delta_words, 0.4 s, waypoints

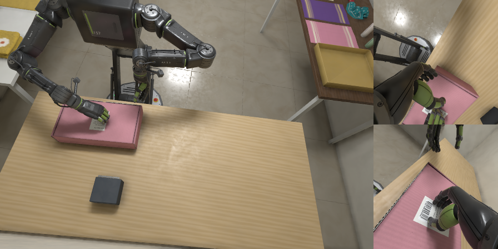R -352 984 488, 0 100 -1, 99 0 -10, 35, tips 15 21 124, 21 72 125, 4 72 125, -12 73 122, -28 75 109. L -152 898 549, -32 65 -69, -27 -76 -59, 60, tips 15 -9 124, 21 -84 125, 4 -84 125, -13 -85 121, -27 -87 109. Base. Camera 1082, 9 90 42, 100 -10 0

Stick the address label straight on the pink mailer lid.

R up 4 away 9 cw 1 tipleft 1 close 1t500500500i500501500m500500500r500500500l500500500 L near 1 open 1t500500501i500501500m500499500l500500500 B500500500
